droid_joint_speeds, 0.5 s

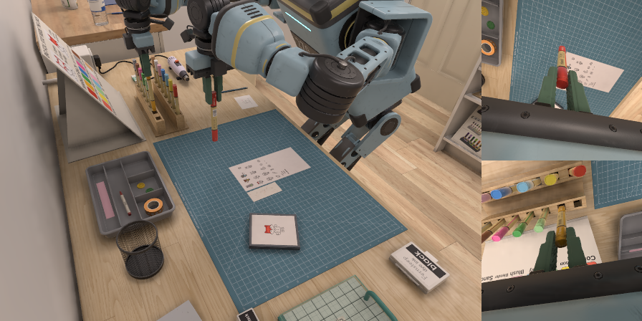R joints 122 7 -77 56 84 -102 40, 629 -59 201, 0 0 -100, -15 99 0, 15. L joints 124 43 -77 106 -83 104 -12, 489 200 227, 0 0 -100, -97 -23 0, 15. Torso joints 362. Base. Camera 661 920 652, -25 -72 -65, -95 32 1

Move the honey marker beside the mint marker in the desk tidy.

[-0.04, 0.01, -0.01, 0.02, -0.02, 0.03, 0.01, 1.00, 0.00, 0.00, 0.00, 0.00, 0.00, 0.00, 0.00, 1.00, 0.000, 0.000, 0.000, 0.000]
